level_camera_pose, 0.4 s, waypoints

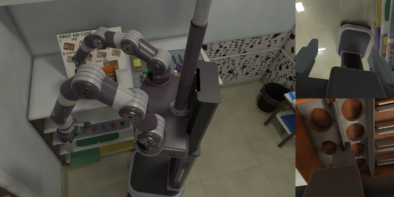R -385 1121 972, 0 100 -1, 97 0 22, 2. L -327 955 474, 0 100 0, 12 0 99, 94. Base. Camera 1168, 2 80 61, 100 -2 0
R404780493500600499597500522002 L418739368500600500512500599094 B500500500

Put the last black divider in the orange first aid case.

R404782493500600500597500522000
